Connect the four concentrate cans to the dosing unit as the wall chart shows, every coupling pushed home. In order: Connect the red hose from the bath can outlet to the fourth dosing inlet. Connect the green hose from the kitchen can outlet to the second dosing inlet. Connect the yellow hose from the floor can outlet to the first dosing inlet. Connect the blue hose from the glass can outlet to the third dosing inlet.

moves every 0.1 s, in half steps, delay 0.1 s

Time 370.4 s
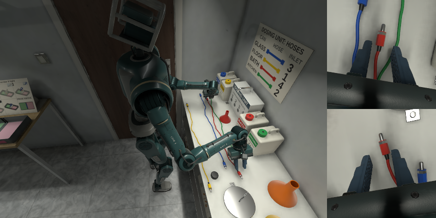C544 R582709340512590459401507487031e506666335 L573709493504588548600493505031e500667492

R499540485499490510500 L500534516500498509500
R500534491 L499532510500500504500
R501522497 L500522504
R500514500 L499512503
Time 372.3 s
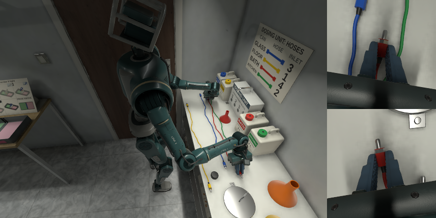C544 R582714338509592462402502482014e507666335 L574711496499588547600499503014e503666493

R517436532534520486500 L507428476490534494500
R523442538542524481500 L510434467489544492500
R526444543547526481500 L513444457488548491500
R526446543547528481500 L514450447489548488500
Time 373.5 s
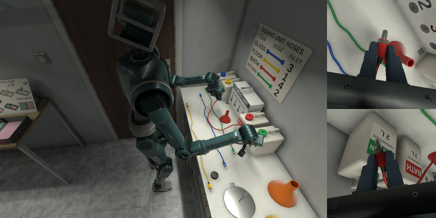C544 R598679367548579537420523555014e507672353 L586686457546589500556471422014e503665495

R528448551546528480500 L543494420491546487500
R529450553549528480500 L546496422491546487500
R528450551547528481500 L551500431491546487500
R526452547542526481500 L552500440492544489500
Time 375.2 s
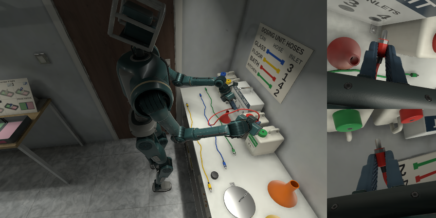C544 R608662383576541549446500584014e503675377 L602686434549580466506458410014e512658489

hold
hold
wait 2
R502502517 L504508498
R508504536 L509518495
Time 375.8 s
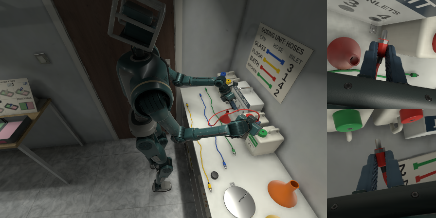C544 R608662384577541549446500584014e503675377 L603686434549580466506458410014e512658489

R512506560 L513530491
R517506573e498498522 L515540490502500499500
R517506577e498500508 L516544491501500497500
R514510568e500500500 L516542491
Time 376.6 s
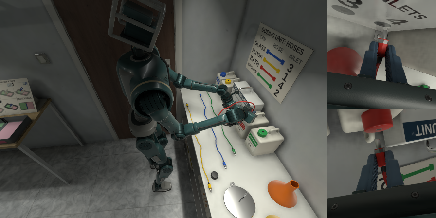C544 R612666406577541549446501584014e502674382 L608702431550579466505458410014e513658483

L501514502
R499502503
hold
hold
hold
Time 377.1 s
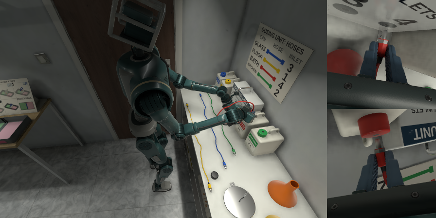C544 R613667407576542550446500584014e502674382 L608704431550579466505458410014e513658482

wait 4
L504500500
L508498498
L511498499
L512498500
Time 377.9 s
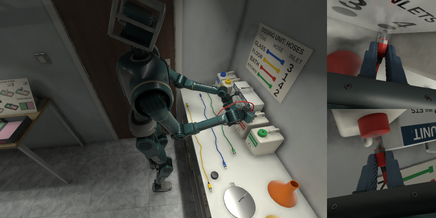C544 R613667407576542550446500584014e502674382 L609704431550579466505458410014e514657482

L512500500502498499500
L512500500
L512498500
L515496503500500496500
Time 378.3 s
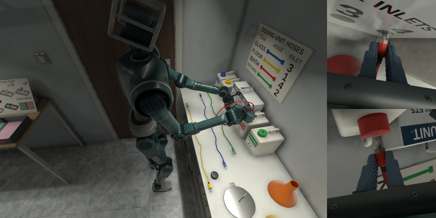C544 R612667407576542550446500584014e502674382 L612704431550580467506458409014e516655480

L517496502
L520494503499498494500
L520494503
L523492505501496493500
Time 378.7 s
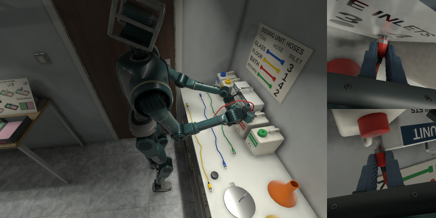C544 R612667407576542550446500584014e502674382 L613704431551579466506458409014e516654479

L528492505
L531490506501496490500
L500502500500500500500
hold
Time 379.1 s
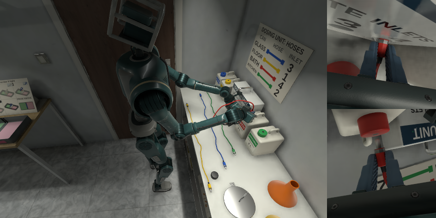C544 R612667407576542550446500584014e502674382 L614704431552579467506458409014e517653478

hold
L503502501
hold
hold
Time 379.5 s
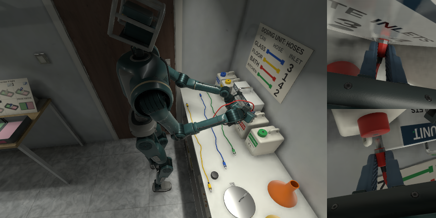C544 R612667407576542550446500584014e502674382 L614704431552579467506458409014e517653478

hold
hold
hold
L500500500
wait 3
L500500500500500500516
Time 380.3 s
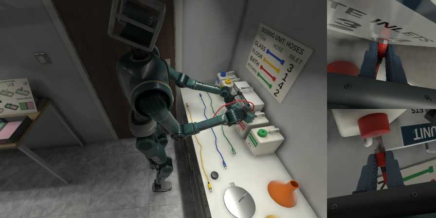C544 R613667407576542550446500584014e502674382 L614704431552579467506458409014e517653479

R500502500
R502506499
R502512499
R502512499
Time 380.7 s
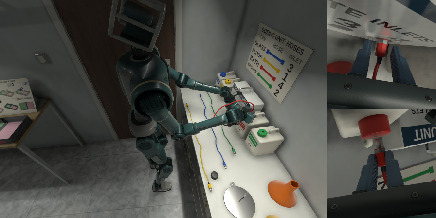C544 R613669407576542550446500584014e502675382 L614704431552579467506458409030e517653479

R500512500
R500512500
R499514498499500503500 L499498503
R499518498497500504500 L497494504
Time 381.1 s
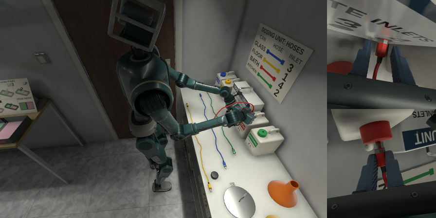C544 R613670407576541550445500584014e501675381 L614704431552579467506458409030e517653479

R499522498 L496492505
R499524498497500506500 L495490503
R499524498 L495492503
R499528498497500506500 L495492503
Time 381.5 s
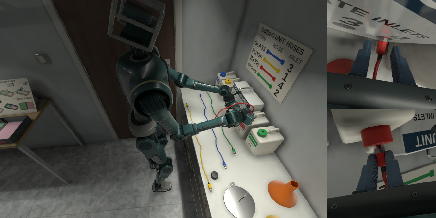C544 R613671408576542550445500584014e501675381 L613702432552579467506458409030e516654480

R496532497497500506500 L496492505
R496536497496500509500 L496492505
R498540496495500512500 L497492504
R496538497 L496492502
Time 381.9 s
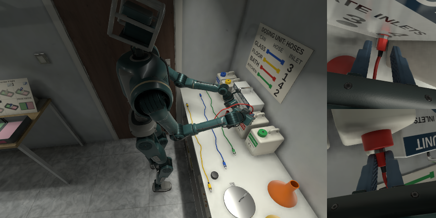C544 R613673408577541549446500584014e500675381 L611700433552579467506458409030e515656482

R496542497494500510500 L497492504
R504504500500500500500 L502504499
L506508499
hold
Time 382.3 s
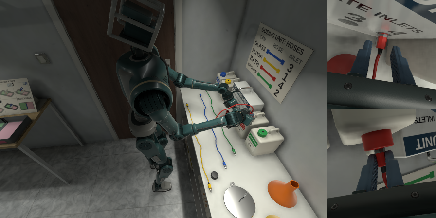C544 R613673408576541550445500584014e500675382 L611700433552579467506458409030e515656483

hold
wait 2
R502502499
hold
hold
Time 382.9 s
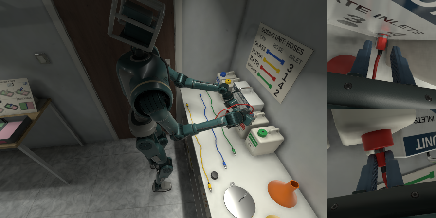C544 R613673408576541550445500584014e500675382 L611699433552579467506458409030e515656483

hold
hold
R500500500
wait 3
R500500500500500500516
hold
hold
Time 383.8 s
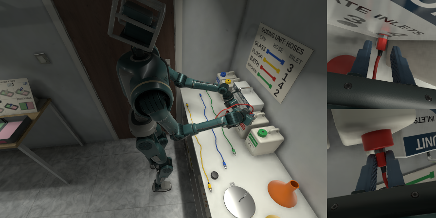C544 R613673408576541549446500584020e500675382 L611699433552579467506458409030e515656483

hold
R498500496 L500498500
R488498491e492506481 L498496501
R476498481498500501500e483510473 L495492507500498500500
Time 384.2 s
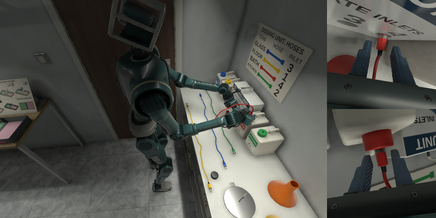C544 R613673407576541549446500584030e500675382 L611699433552579467506458409030e515656483

R459498467493496504500e478512460 L488492520501492502500
R454502457486490508504e481510458 L481494540502484504504
R457516451474482512500 L470502566505472504500
R466528450464478517500 L465510590506460506500
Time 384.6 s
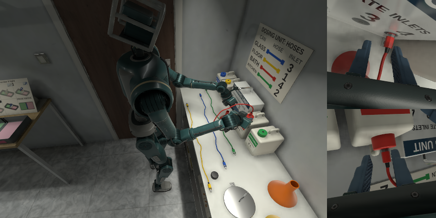C544 R604673400573548550442504581034e496677374 L608698439553580472514459410034e512658486

R470536450457474521500 L462514602507452508500
R474540453455474522500 L463514607508450510500
R476542456455474522500 L462514610508448511500
R476544461453474523500 L461514612508448511500
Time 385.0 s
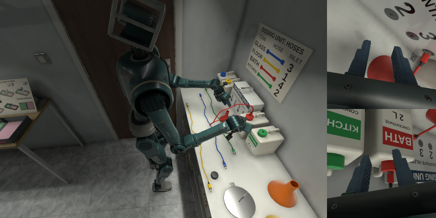C544 R597682388553575541425518563034e502675359 L599701464553585498550466420034e502665495

R477544462452474521500 L463512611508448510500
R478548464452476521500 L463512611508448510500e480506527
R478546469452476521500 L464512609508450511500e487502526
R480546472452476521500 L466512609508450511500e492500523
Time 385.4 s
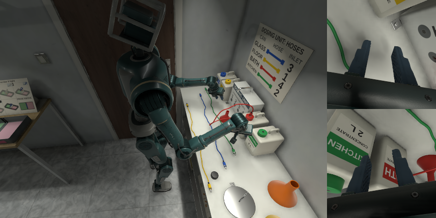C544 R593691381536590523413524544034e506672353 L592703484545587518575473440034e498667499

R483544477451476520500 L466512605508452510500e493498517
R483544482451478520500 L465512603508452510500e498496517
R483544489451478520500 L467510598508454510500
R483544493451478520500 L469510597508454510500
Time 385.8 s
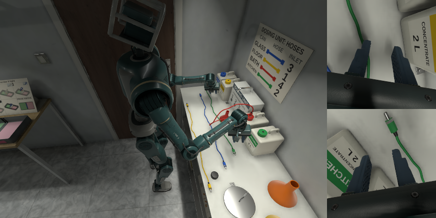C544 R589700377521598494404522520034e512668349 L585705506530589536593482468034e496667503

R485540501453478519500 L471508593508456510500
R487534505457480517500 L473508583505462509500
R489524506466486512500 L477506563503472505500
R494516506477490508500 L485504540502482504500
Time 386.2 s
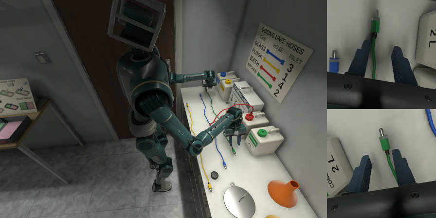C544 R586708377511592462401511498034e519666355 L579707526511588546599489498034e498665506

L493502517503490501500
L498500505503496501500
R498500501500500500500
hold
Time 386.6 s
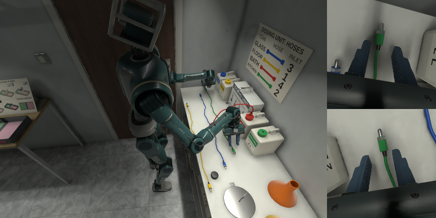C544 R586709377511590458401510495034e519665356 L578707528508588547599489503034e499664506

R499504498500500500497 L501502502499500503497
R500512491500500504497 L502512508499498507497
R499522482500500512500 L500522513500496512500
R502528478499500514500 L498530517500496513500
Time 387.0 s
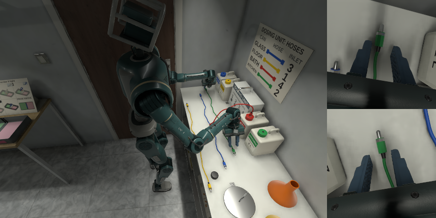C544 R586711375507590458400506495031e520665356 L578709530503588547600494504031e501663506

R502532478500498512500 L500532516500496512500
R501530486 L500530512499496507500
R500524491499500503500 L499526507
R499516498 L500518504
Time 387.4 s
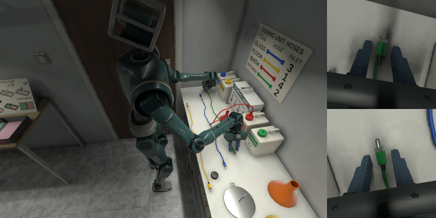C544 R586717372503590458400501494031e520665356 L578715532497588547600500507031e505661505

R500508500500500500500 L501510502
R500504500
hold
R500502500500500500469 L499500498500500500469
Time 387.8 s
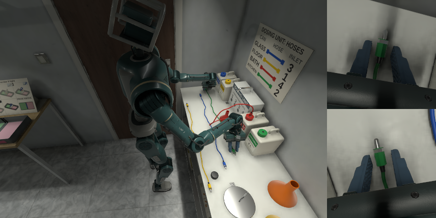C544 R586718372502590457400500495031e520665357 L578717532497588547600500507031e505660504

hold
hold
hold
hold
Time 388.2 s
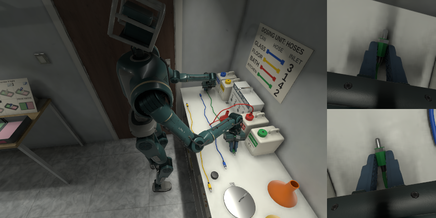C544 R586718372502590457400500495014e520665357 L578717532497588547600500507014e505661504

hold
R496490500 L495488498
R489476501502500499500 L488474495500502500500
R482456501511504494500e485502469 L481458485500510500500
R477446499519510489500 L473450476498520501500e457518526
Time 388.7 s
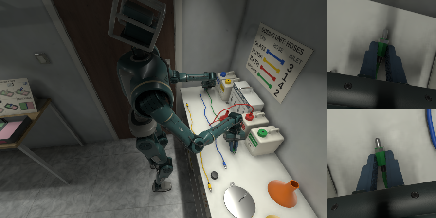C544 R585716372503591458400500494014e519665356 L577714532497588547600500506014e503662505

R479442495531516485500 L472450461497534499500
R485446494541522482500 L475454450497542499500
R493446495545524478500 L482458442497546499500
R496446497545524478500 L490460435497550499500
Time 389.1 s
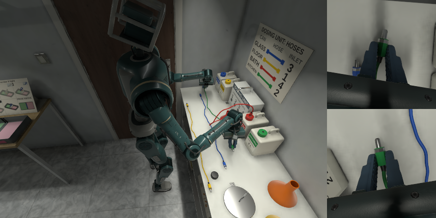C544 R581703372510598481401512509014e510668346 L571703523510589545598499480014e491667511

R501446502545524478500 L497464431496550500500
R506446503545524478500 L504464432496548500500
R510448506545524478500 L512464430497548499500
R513448507545526478500e468516508 L517466427496548497500e510492506
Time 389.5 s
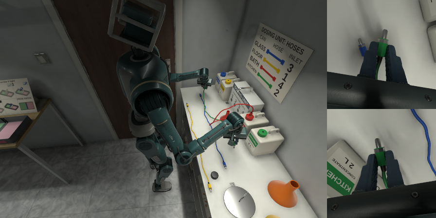C544 R581693372524597507407521529014e504671345 L570696510524590537587498450014e489667512

R515446506545526478500 L527470424496550497500
R517444507544524476500 L532472425496550497500
R523446508546524475500 L540474423496550497500
R524446507547526477500 L546476425498548496500
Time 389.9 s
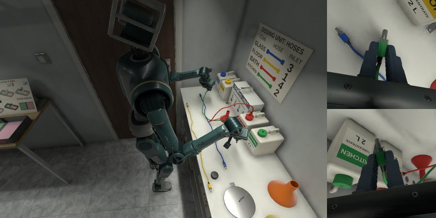C544 R584680374545583534420522555014e496675350 L576689493538590523560495420014e493665511

R525446509545526478500 L555480425498548496500
R527446508545526478500 L563484423498550496500
R527450508545524478500 L571488425495548496500
R527452508543524479500 L575492429497546495500
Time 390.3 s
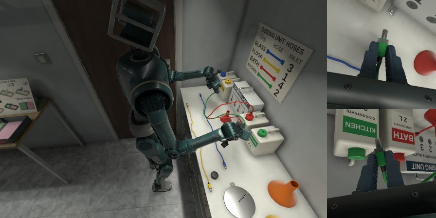C544 R589670375562563546433513573014e494678357 L586685479544589509533494406014e500662508

R523462505533518482500 L562494446498536496500
R516472505523512488500 L543498463499524498500
R508486502512506493500 L523500480499512498500
hold
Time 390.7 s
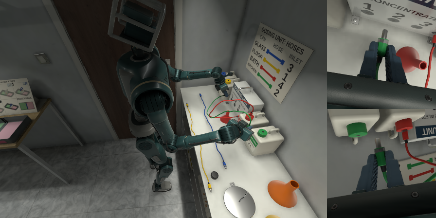C544 R594662377575542550444501583014e492679367 L599684467547588496507492401014e510657502

hold
hold
hold
hold
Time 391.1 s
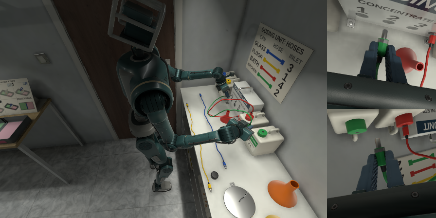C544 R594661377577540550445500584014e492679368 L600684466547588495505491400014e510657502

hold
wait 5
R516502500 L504510495
R537504500500502500500 L509522491
R560504501 L515536485
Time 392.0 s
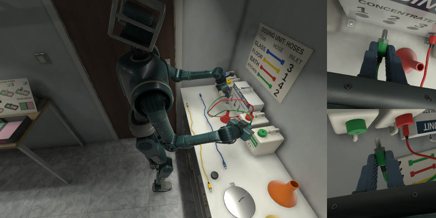C544 R597662377576541550445501584014e494678367 L600685465547588495505491400014e510657501

R573506501 L518544483
R573508501503500501500 L518548483500498500500
R564510501 L516546484
R548514501 L513546491
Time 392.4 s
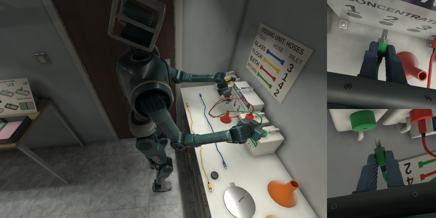C544 R611663377576541550445499584014e506674367 L604695462547588495506491401014e511658496

R532518501 L510542497
R518516499 L505534502
R512510500 L504524500
R506506499 L502512499
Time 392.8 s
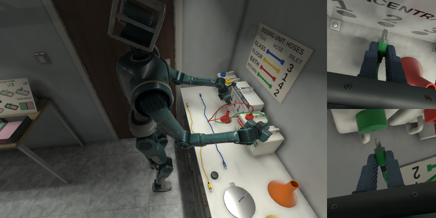C544 R617667377577541550445500584014e509673367 L606703461547588495506491401014e511658493

hold
hold
R498500501
hold
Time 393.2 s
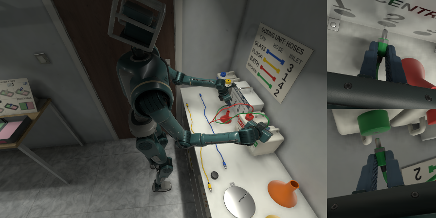C544 R618667377577540550446500584014e509673367 L606704461547588495506491401014e511658493

hold
hold
hold
hold
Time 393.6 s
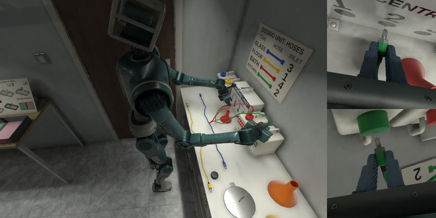C544 R618667377577541550446500584014e509673367 L606704461547588495506491401014e511658493

L504502500
L509502500
L511500499
L512498500
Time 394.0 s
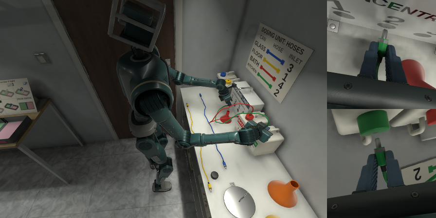C544 R618667377577541550446500584014e509673367 L608704461547588495506491401014e512657492

L512500500
L512500500
L512498500499500498500
L514498501500500496500
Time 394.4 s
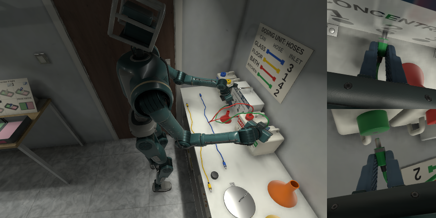C544 R618667377577540550446500584014e509673367 L609704461547588495506491401014e514656491

L517496502
L520494503502500495500
L520494503501500493500
L524492503
